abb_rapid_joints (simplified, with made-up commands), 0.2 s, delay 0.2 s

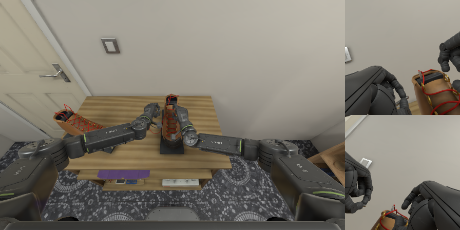R joints 50 28 -92 88 -61 -53 137, 591 -1 203, 74 46 -50, 57 -3 82, 6, tips 15 26 90, 15 53 92, 5 36 62, -8 34 56, -18 33 50. L joints 51 37 -84 95 -28 -44 121, 609 75 186, 55 -40 -73, -83 -13 -55, 0, tips 14 -31 90, 16 -43 92, 5 -37 56, -8 -34 51, -18 -34 45. Torso joints 853. Base. Head 0 50. Camera 131 0 719, 64 0 -77, 0 -100 0
T_ROB_R: MoveAbsJ [49.6,27.9,-92.2,88.1,-61.0,-53.3,137.4], v10, fine, tool0;
T_ROB_R: g_MoveTo 6.1;
T_ROB_R: Set_thumb [14.9,26.2,90.3];
T_ROB_R: Set_index [14.6,53.3,91.8];
T_ROB_R: Set_middle [5.3,36.5,61.9];
T_ROB_R: Set_ring [-8.3,34.1,55.6];
T_ROB_R: Set_little [-17.5,33.1,49.8];
T_ROB_L: MoveAbsJ [50.7,37.5,-84.2,95.0,-27.5,-44.1,121.2], v10, fine, tool0;
T_ROB_L: g_MoveTo 0.0;
T_ROB_L: Set_thumb [14.2,-31.3,90.3];
T_ROB_L: Set_index [16.4,-43.4,91.6];
T_ROB_L: Set_middle [5.2,-37.4,56.3];
T_ROB_L: Set_ring [-8.5,-34.4,50.6];
T_ROB_L: Set_little [-18.3,-33.7,45.2];
Set_torso [853.5];
Set_base [0.0,0.0,0.0];
Set_head [0.1,50.1];

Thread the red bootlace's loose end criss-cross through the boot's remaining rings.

T_ROB_R: MoveAbsJ [51.4,33.1,-88.2,96.1,-45.4,-45.5,141.7], v200, fine, tool0;
T_ROB_R: g_MoveTo 6.0;
T_ROB_R: Set_thumb [14.9,25.7,90.4];
T_ROB_R: Set_index [15.1,53.2,91.8];
T_ROB_R: Set_middle [5.2,36.3,61.6];
T_ROB_R: Set_ring [-8.3,34.1,55.0];
T_ROB_R: Set_little [-17.3,33.1,49.6];
T_ROB_L: MoveAbsJ [53.2,43.6,-81.2,99.1,-13.8,-32.2,125.9], v150, fine, tool0;
T_ROB_L: g_MoveTo 0.3;
T_ROB_L: Set_thumb [14.4,-33.9,89.2];
T_ROB_L: Set_index [16.7,-40.5,90.3];
T_ROB_L: Set_middle [5.2,-37.4,56.4];
T_ROB_L: Set_ring [-8.5,-34.4,50.7];
T_ROB_L: Set_little [-18.1,-33.9,45.0];
Set_base [0.0,-0.1,0.0];
Set_head [0.0,50.0];
